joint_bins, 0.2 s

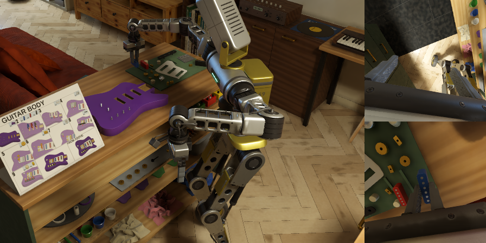R joints 107 83 -113 66 -86 85 -129, 369 -625 94, 0 0 -100, 94 35 0, 17. L joints -15 111 23 99 111 -93 17, 379 431 236, 0 0 -100, 0 -100 0, 110. Torso joints 423. Base. Camera 648 1440 1189, -22 -78 -59, -97 24 4

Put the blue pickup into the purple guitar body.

131 127 135 156 124 135 152 0 129 127 128 128 128 127 128 255 128 128 128 128
